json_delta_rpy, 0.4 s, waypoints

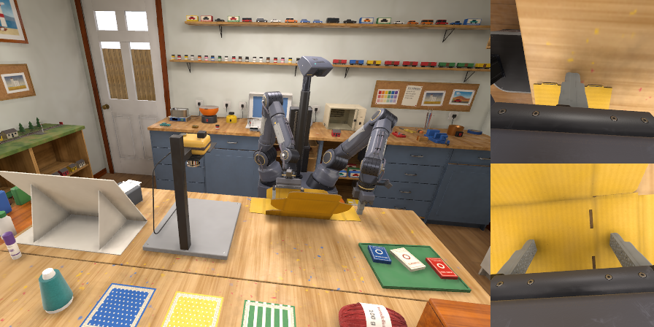R 444 -83 18, 44 1 -90, 1 -100 0, 110. L 445 240 12, -5 1 -100, 100 -6 -5, 0. Base. Camera 1434 -186 627, -92 -9 -39, -11 99 3

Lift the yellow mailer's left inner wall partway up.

{"right": {"position": {"x": -1.3, "y": -0.8, "z": -10.5}, "rotation": {"roll": 0.3, "pitch": 0.9, "yaw": -0.5}}, "left": {"position": {"x": -3.2, "y": -5.2, "z": 0.4}, "rotation": {"roll": -0.6, "pitch": -14.7, "yaw": 0.5}}, "base": {"forward": 0.1, "left": -0.1, "turn_left": 0.0}}
